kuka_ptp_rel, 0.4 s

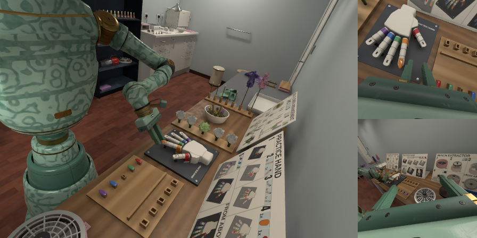R joints -37 54 60 130 -69 59 -65, 369 -356 362, 69 70 -20, 72 -70 5, 110. L joints 56 50 -82 127 55 -110 -51, 443 222 86, 57 17 -80, 28 -96 -1, 24. Torso joints 344. Base. Camera 802 -255 572, -44 73 -53, 78 60 18

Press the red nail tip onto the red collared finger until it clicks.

R: PTP_REL {A1 -0.04, A2 -0.10, A3 0.08, A4 0.08, A5 -0.01, A6 0.05, A7 -0.02}
L: PTP_REL {A1 -0.37, A2 -11.74, A3 -2.11, A4 -3.27, A5 -0.02, A6 -5.53, A7 0.79}
